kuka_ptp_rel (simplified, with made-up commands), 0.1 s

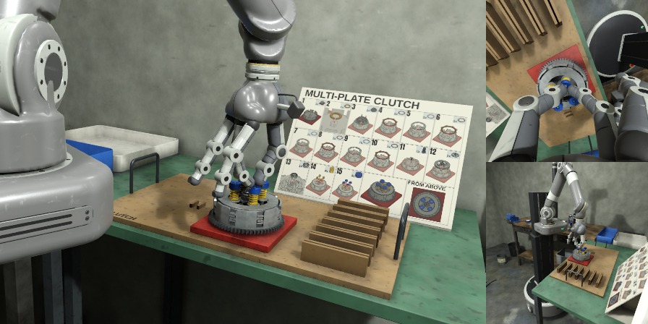R joints -44 20 -48 126 9 49 155, 478 12 131, 0 0 -100, -99 11 0, 0, tips 0 -12 176, 30 95 176, 0 11 178, -30 108 170. Torso joints 781. Camera -69 -545 360, 66 71 -25, 74 -66 7

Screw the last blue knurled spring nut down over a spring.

PTP_REL {A1 0.33, A2 -0.33, A3 0.29, A4 -0.14, A5 -0.54, A6 0.21, A7 -1.43}
SET_thumb({thumb_x 0.0, thumb_y -4.6, thumb_z 2.0})
SET_index({index_x 0.0, index_y 8.9, index_z -3.9})
SET_middle({middle_x 0.0, middle_y 6.0, middle_z 3.2})
SET_ring({ring_x 0.0, ring_y 4.8, ring_z -3.6})
